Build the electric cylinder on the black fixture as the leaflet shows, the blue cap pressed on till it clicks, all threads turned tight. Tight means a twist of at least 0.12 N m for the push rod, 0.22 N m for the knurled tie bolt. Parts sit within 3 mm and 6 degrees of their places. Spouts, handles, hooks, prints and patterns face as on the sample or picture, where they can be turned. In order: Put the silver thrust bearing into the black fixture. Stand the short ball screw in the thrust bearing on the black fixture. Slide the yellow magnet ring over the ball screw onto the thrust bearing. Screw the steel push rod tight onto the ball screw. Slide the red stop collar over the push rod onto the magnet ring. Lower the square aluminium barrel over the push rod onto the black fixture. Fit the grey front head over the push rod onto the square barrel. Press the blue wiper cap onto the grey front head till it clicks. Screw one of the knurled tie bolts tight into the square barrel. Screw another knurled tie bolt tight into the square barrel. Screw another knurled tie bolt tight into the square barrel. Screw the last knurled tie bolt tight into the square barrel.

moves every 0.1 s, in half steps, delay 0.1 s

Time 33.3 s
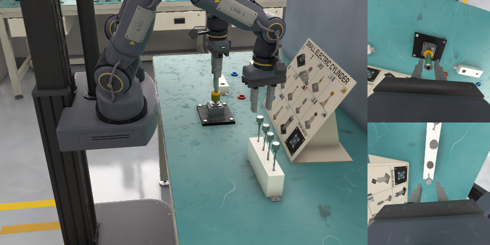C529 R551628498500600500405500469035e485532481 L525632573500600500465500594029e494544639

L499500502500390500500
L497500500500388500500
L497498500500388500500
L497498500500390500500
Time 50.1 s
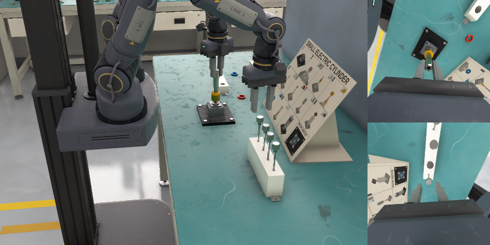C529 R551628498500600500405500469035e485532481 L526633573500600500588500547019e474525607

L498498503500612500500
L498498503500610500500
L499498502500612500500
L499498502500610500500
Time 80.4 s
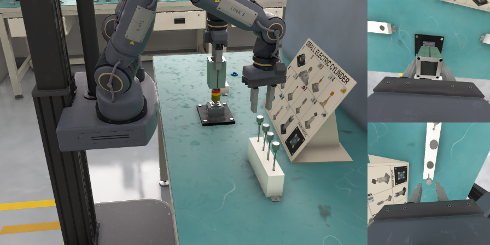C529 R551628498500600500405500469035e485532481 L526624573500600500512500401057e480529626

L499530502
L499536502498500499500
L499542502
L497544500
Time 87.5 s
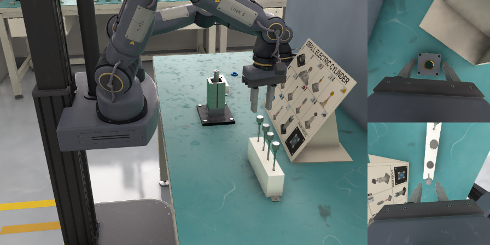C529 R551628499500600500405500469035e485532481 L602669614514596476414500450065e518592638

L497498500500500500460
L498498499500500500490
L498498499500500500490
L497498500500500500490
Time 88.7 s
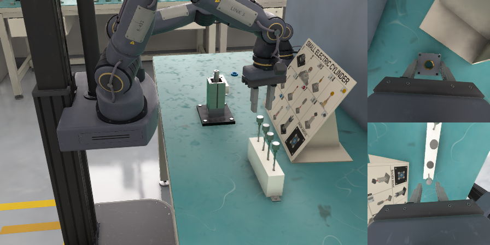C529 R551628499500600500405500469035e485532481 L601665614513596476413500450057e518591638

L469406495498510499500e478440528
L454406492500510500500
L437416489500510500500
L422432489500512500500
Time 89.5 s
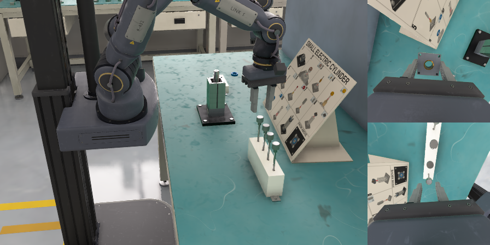C529 R551628499500600500405500469035e485532481 L575635610510596474407500465057e500560652

L405468462500512500500e450452516
L408468457500512500500
L413468450499514502500
L417466444499512502500
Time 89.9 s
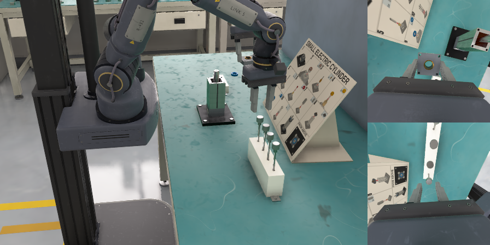C529 R551628499500600500405500469035e485531481 L555629601508596473404501474057e488548655

L419466435500512500500
L424468434500512500500
L428470432499512502500
L432472430499510502500
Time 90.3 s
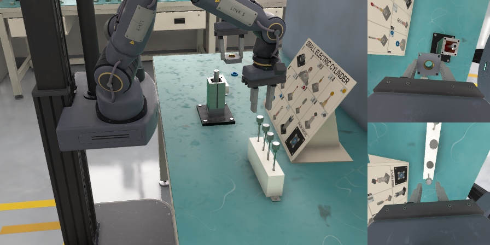C529 R551628499500600500405500469035e485531481 L541623589506596473402501481057e481540652

L439482437500508500500
L446494445500506500500
L465508463500504500500
L482516480
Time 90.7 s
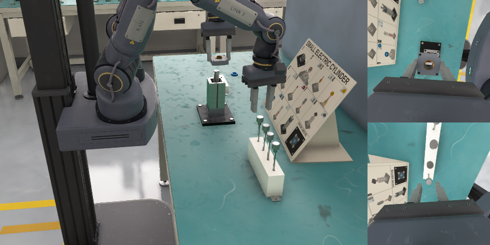C529 R551628498500600500405500469035e485531481 L527619574504596473401500488057e478535647

L492512494
hold
hold
hold
L499504502499502502500
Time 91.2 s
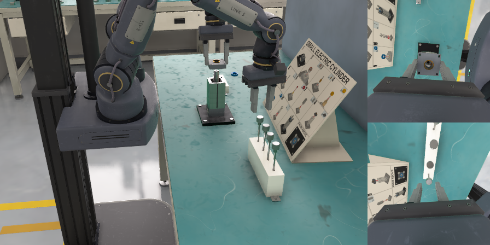C529 R551628499500600500405500469035e485531481 L525622572504596473401500488057e479536646

L499512502
L499516502
L497518500
L497526500
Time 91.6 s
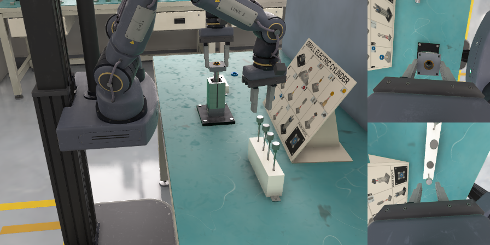C529 R551628499500600500405500469035e485531481 L526625573502596472401499489057e481537647

L499536502
L499536502
L497532500
L497522500
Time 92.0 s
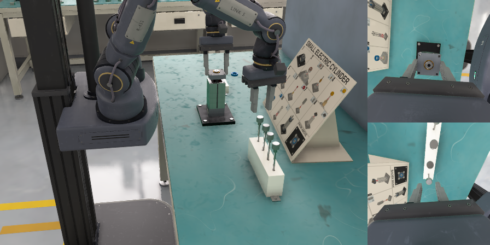C529 R551628499500600500405500469035e485531481 L526631573502596472401499489057e484539646

L497514500
L499506502
hold
hold
L499500502500500500513
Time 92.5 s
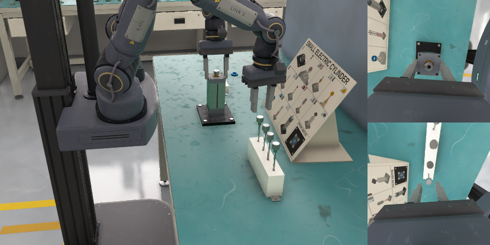C529 R551628498500600500405500469035e485531481 L526635573503596472401500489057e486540645

hold
L497500500
hold
L497490500
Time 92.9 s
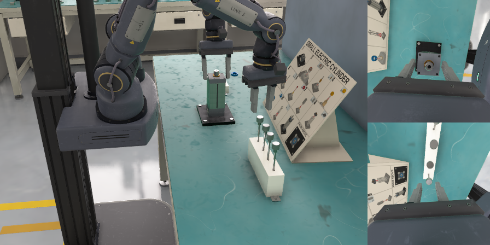C529 R551628499500600500405500469035e485531481 L526635573503596472401500489070e486540645

L497476500e491500509
L499458502
L500440500
L501442508500498500479
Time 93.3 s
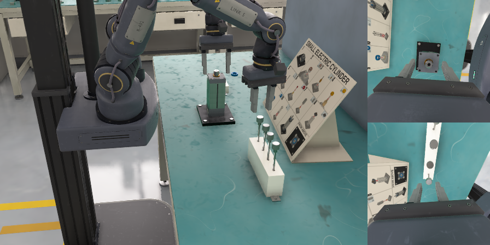C529 R551628499500600500405500469035e485532481 L526629573503596472401500489070e484539647

L504466525500494500500
L513496551502492501500
L522518577504488501500
L527532593507482500500
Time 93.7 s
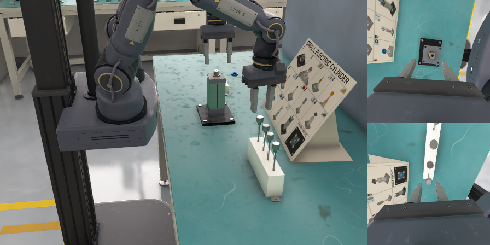C529 R551628498500600500405500469035e485532481 L528623580503596473401499484061e478536649

L529538601509480501500
L529538604509478501500
L530538602509478501500
L529538601510478503500
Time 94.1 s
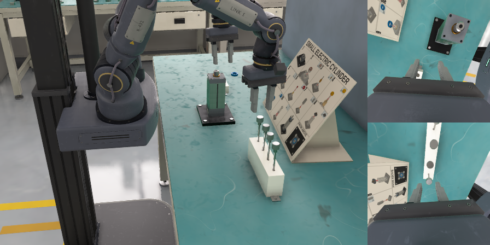C529 R551628499500600500405500469035e485532481 L535632602506598480405500469049e475538654

L529538601509476504500
L529538604509474504500
L529538601509476504500e513526524
L529538601509476504500e517530524
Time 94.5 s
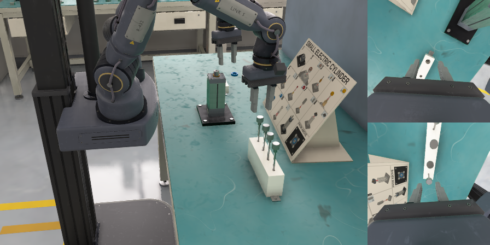C529 R551628499500600500405500469035e485532481 L541640624506599487412499453049e476541658

L529538601509476504500
L529538601509478504500
L529538601509478504500
L527536600507478505500
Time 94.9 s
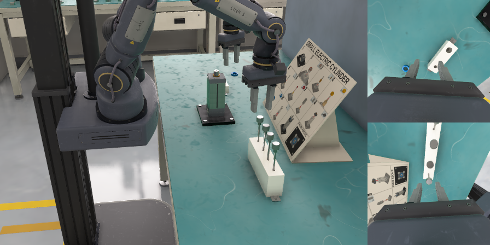C529 R551628499500600500405500469035e485532481 L547648643504600494420499440049e480548663

L527538603507480505500
L524540593505482503500
L522542579505486503500
L515538552504492501500
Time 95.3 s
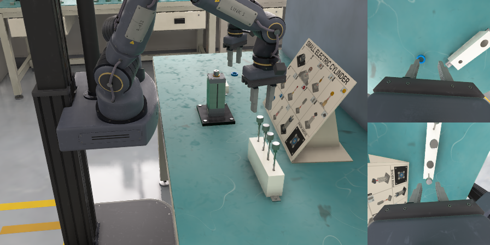C529 R551628499500600500405500469035e485532481 L553657667500600498431499428049e485557667

L506536526503496500500
L501524506
hold
hold
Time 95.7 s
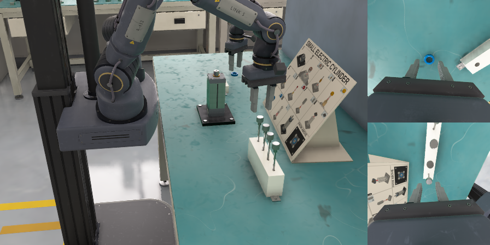C529 R551628499500600500405500469035e485531481 L555664672500600500433500426049e488563669

hold
hold
hold
L497512498
L497524498
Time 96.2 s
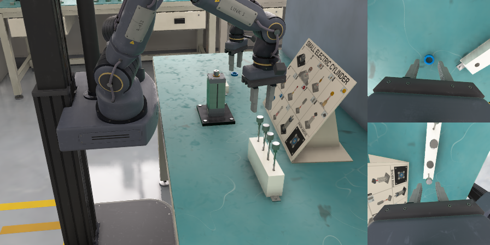C529 R551628499500600500405500469035e485532481 L555664672500600500433500426049e488563669

L496530499
L497526500500500500460
L498516499500500500460e505516506
L498506499500500500460e502510504
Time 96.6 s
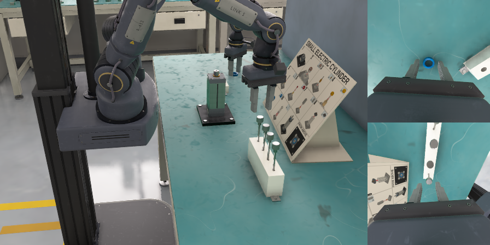C529 R551628499500600500405500469035e485532481 L554670672500600500433499426049e490566669

Le502504501
L498498499500500500460
L498498499
hold
hold
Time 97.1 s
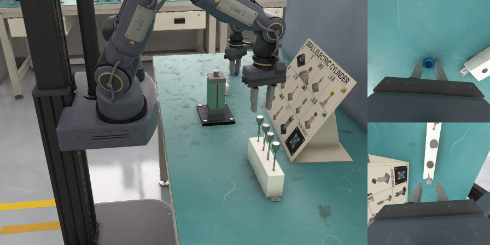C529 R551628499500600500405500469035e485531481 L555671672500600500433499426030e490567670

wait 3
L498484496
L495468489
L487454466
L481444440
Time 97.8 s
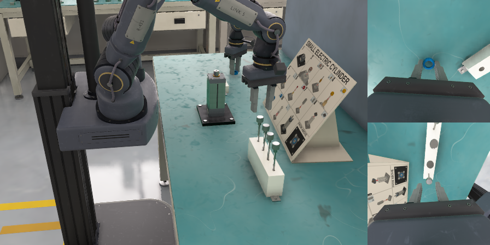C529 R551628499500600500405500469035e485531481 L554668671500600500433500426030e489565670

L476444419
L472448409
L468454406
L468454406
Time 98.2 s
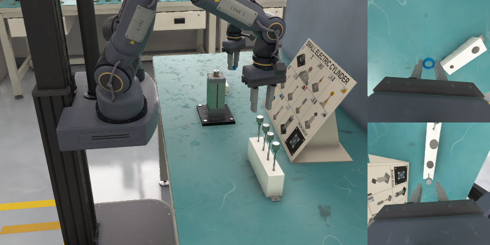C529 R551628499500600500405500469035e485531481 L550657655500600500433500426030e486553664

L471456406500500500500e486464471
L472454404
L470454405
L468454406
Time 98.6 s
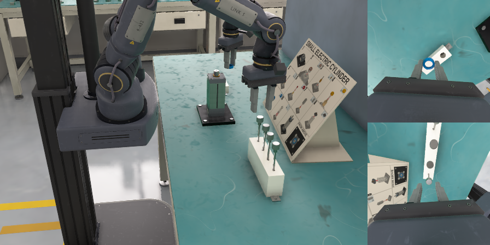C529 R551628499500600500405500469035e485532481 L544647635500600500433500426030e482544656

L470454405
L471456406
L470454405
L468454406
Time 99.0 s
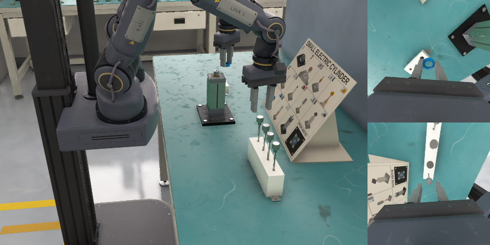C529 R551628499500600500405500469035e485532481 L539639617500600500433500426030e480538649

L468454406
L472456409
L472458409
L470458408e512494466
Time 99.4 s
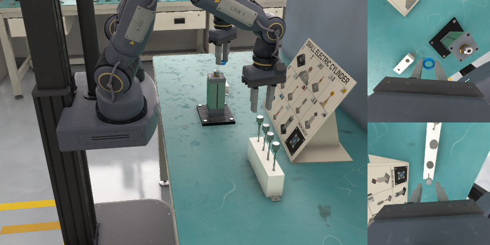C529 R551628499500600500405500469035e485532481 L532628594500600500433500426030e479533641

L473468414
L477482429
L484500454
L490514476
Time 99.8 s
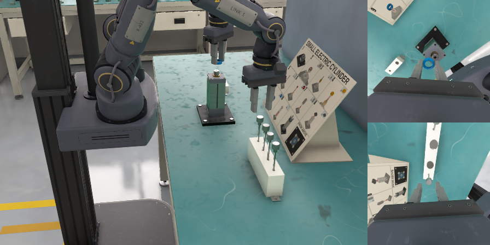C529 R551628498500600500405500469035e485532481 L526621576500600500433500426030e482532633

L496512492
hold
hold
hold
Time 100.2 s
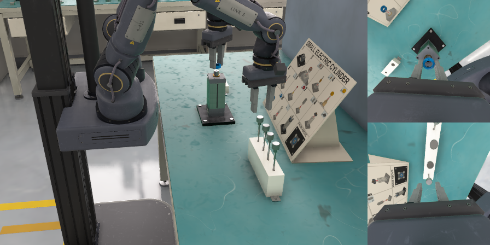C529 R551628498500600500405500469035e485532481 L525623573500600500433500426030e484533631

L498506503
L499512504
L500516503
L499516502
L499518502
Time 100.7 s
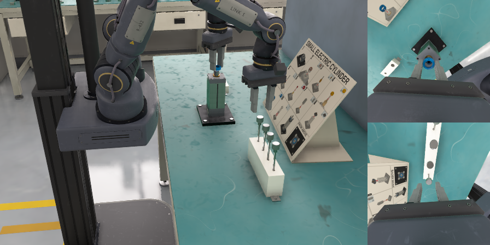C529 R551628498500600500405500469035e485532481 L526626573500600500433500426030e485533631

L499520502
L497520500
L497522500
L499518502
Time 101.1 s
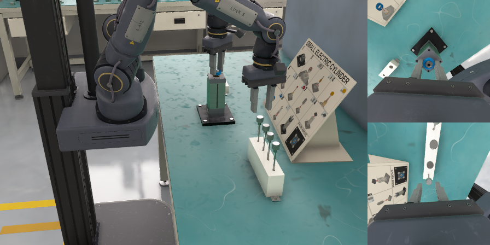C529 R551628498500600500405500469035e485532481 L526629573500600500433500426030e487535630

L499516502
L499518502
L499524502
hold
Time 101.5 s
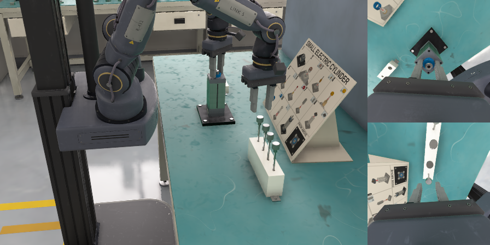C529 R551628499500600500405500469035e485531481 L526632573500600499433500426030e488535630

hold
L498520503
L498514503
L498508503
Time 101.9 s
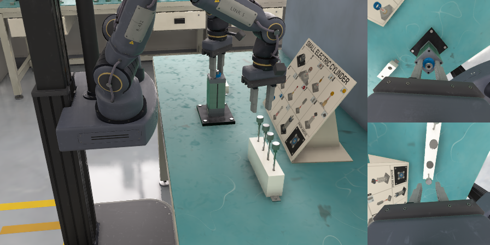C529 R551629499500600500405500469035e485532481 L526632573500600499433500426030e488535630

L499502502500500500513
L499500502
hold
hold
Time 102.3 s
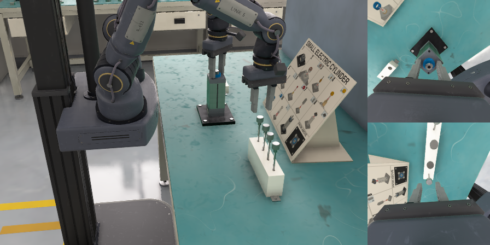C529 R551628498500600500405500469035e485532481 L526632573500600499433499426043e487535630

hold
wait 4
R497508500
R497516500
R497526500
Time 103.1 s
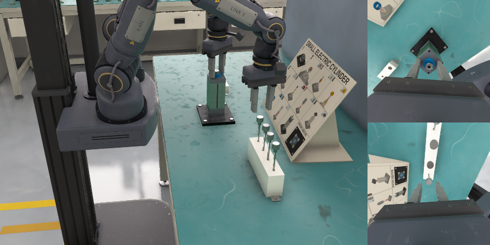C529 R551629498500600500405500469035e485532481 L526632573500600500433499426043e487535630

R497532500
R497530500
R499520502500500500465
R497510500
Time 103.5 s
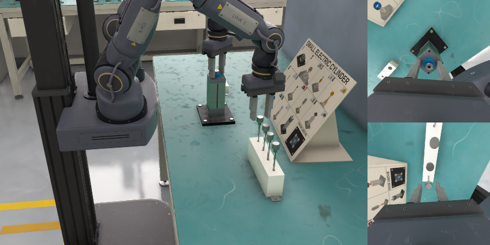C529 R551635498500600500405500469035e488533481 L526632573500600500433499426043e487535630

R497504500
hold
R499500502
hold
